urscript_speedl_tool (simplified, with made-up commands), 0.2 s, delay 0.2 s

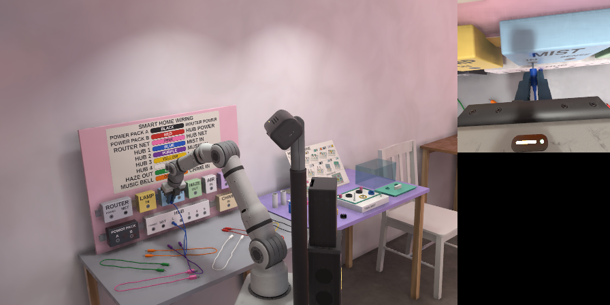R -333 737 2007, -29 87 41, 82 0 57, 11. Base. Camera 1691, -1 25 97, 100 6 0

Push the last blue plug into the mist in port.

speedl(in_tool([0.024, 0.002, 0.011, 0.00, 0.00, 0.00]), a=5)
rq_move(255)
set_base([0.000, 0.000, 0.00])
